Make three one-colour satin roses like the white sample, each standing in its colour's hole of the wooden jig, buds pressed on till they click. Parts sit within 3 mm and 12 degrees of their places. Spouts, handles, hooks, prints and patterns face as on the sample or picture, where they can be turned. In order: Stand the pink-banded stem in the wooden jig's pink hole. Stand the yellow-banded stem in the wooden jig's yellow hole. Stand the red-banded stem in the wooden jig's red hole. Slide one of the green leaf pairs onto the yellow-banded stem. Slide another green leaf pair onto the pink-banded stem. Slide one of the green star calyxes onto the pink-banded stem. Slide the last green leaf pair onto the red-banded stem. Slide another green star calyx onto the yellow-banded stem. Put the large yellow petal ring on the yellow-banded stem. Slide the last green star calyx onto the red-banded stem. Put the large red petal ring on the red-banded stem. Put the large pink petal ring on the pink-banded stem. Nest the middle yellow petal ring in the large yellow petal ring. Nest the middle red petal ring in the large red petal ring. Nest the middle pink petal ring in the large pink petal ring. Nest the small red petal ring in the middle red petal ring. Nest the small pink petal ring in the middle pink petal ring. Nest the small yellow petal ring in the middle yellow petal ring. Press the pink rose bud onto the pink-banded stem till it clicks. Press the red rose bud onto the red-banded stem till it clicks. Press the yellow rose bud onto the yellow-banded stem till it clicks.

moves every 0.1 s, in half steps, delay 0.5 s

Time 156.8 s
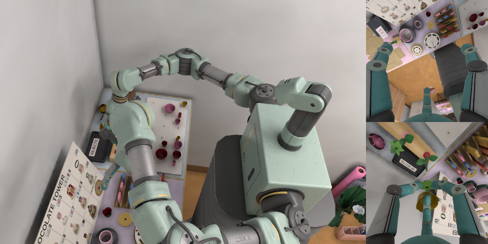C551 R456762444483598487513489401025t500480647i517509646m481511645e524709491 L486693353500600500503500600142t500582647i571459647m429459647e514646289

hold
hold
R504498499
R506504501
R508514504t500503498i499498499
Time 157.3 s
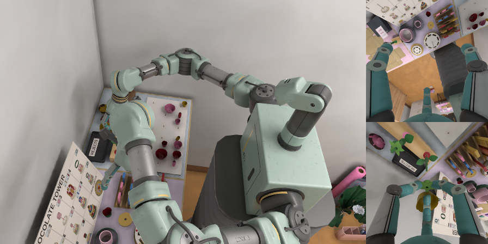C551 R456762444483598487513489401025t500480647i517509646m481511645e524709491 L486693353500600500503500600142t500582647i571459647m429459647e514646289

R512524506
R512530506
R511530505
R507522502
R503512500
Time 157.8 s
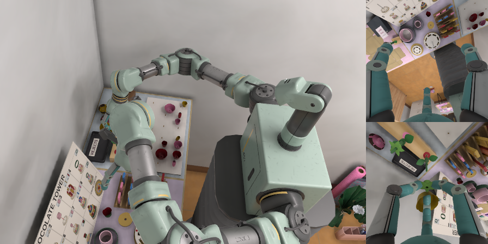C551 R456762445483598487513489401025t500480647i517509646m481511645e525709491 L486693353500600500503500600142t500582647i571459647m429459647e514646289

hold
hold
hold
hold
hold
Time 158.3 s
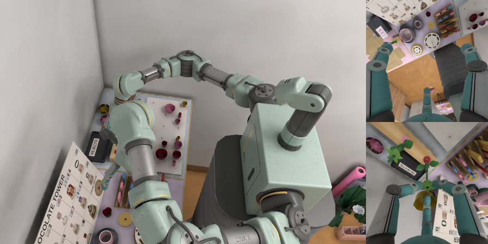C551 R457769446483598487513489401025t500481645i518510646m481511645e527713492 L486693353500600500503500600142t500582647i571459647m429459647e514646289

hold
hold
hold
hold
hold
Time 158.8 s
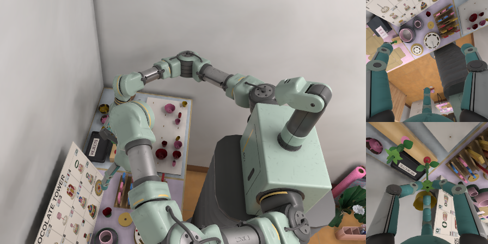C551 R457770446483598487513489401025t500481645i518510646m481511645e527713492 L486693353500600500503500600142t500582647i571459647m429459647e514646289

R503498498
R503502498
R502508496
R502512496
R502520496
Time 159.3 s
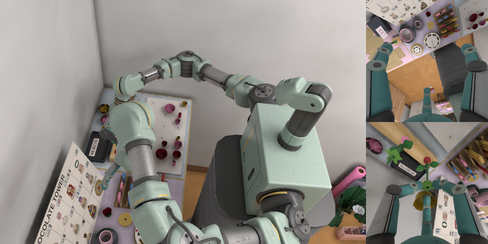C551 R457770446483598487513489401025t500481645i518510646m481511645e527713492 L486693353500600500503500600142t500582647i571459647m429459647e514646289

R502524496
R500530497
R500532497
R500532497t500501500i497498499m501500500
R502526496
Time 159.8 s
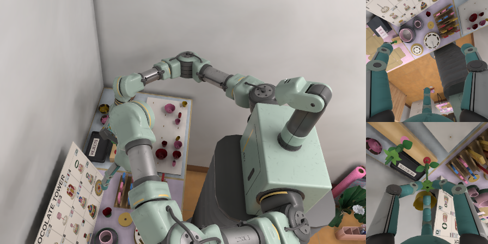C551 R457771446483598487513489401025t500481645i518510646m481511645e527714492 L486693353500600500503500600142t500582647i571459647m429459647e514646289

R502518499
R502508499
hold
hold
hold
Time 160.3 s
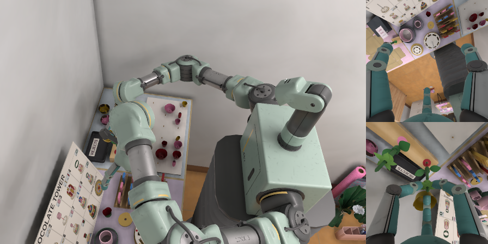C551 R457778446483598487513489401025t500481645i518510646m481511645e527717491 L486693353500600500503500600142t500582647i571459647m429459647e514646289

hold
hold
hold
hold
hold
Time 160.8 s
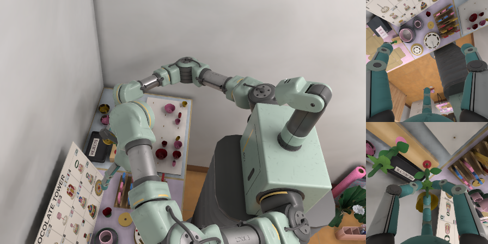C551 R457781446483598487513489401025t500481646i517510646m481511645e527719490 L486693353500600500503500600142t500582647i571459647m429459647e514646289

Ri499498500
hold
hold
Rt500503499i497497498
hold
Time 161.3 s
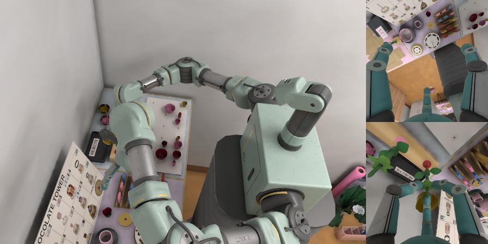C551 R457781446483598487513489401025t500481646i517510646m481511645e527719490 L486693353500600500503500600142t500582647i571459647m429459647e514646289

hold
hold
hold
R503496498
R503494498
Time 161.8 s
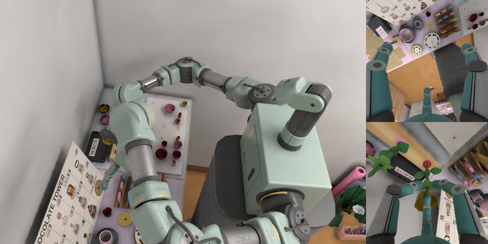C551 R457781446483598487513489401025t500481646i518510646m481511645e527719490 L486693353500600500503500600142t500582647i571459647m429459647e514646289

R503488498
R503480498
R503472498
R504466499
R504460499
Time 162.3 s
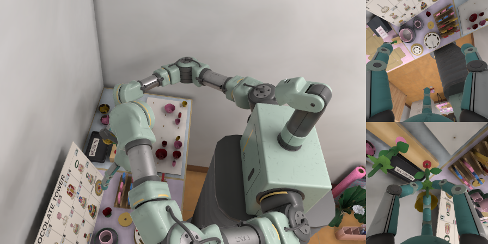C551 R457781446483598487513489401024t500481646i517510646m481511645e527719490 L486693353500600500503500600142t500582647i571459647m429459647e514646289

R506458501t500502500i498498500m502499500
R503456500
R503458500
R504462499i496498499m499500500
R504468499
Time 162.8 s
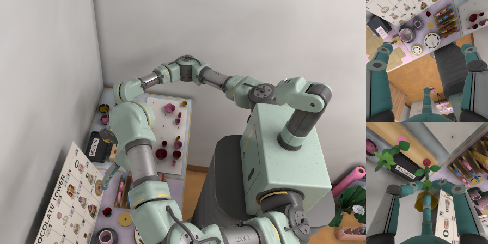C551 R457776446483598487513489401024t500481646i517510646m481511645e527717491 L486693353500600500503500600142t500582647i571459647m429459647e514646289

R504478499
R503484498
Rt500503499i498497499m501500500
hold
hold
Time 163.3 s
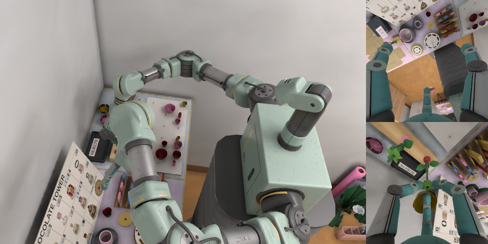C551 R457768446483598487513489401024t500481647i517510647m482510645e527712492 L486693353500600500503500600142t500582647i571459647m429459647e514646289

hold
hold
hold
hold
hold
